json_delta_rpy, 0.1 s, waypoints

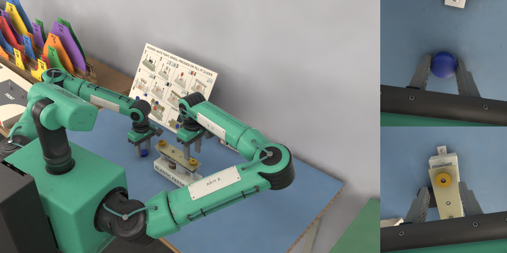R 469 -173 1020, 1 0 -100, -99 16 -1, 46. L 514 103 865, 0 0 -100, -99 17 0, 39. Base. Camera -426 -755 1924, 67 44 -59, 55 -83 0

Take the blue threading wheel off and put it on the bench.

{"right": {"position": {"x": -0.6, "y": -2.8, "z": -36.0}}, "left": {"position": {"x": 0.0, "y": 0.8, "z": -2.5}, "rotation": {"roll": 0.0, "pitch": 0.1, "yaw": -0.3}, "grip": 0.26}, "base": {"forward": -0.2, "left": -0.5, "turn_left": 0.0}}
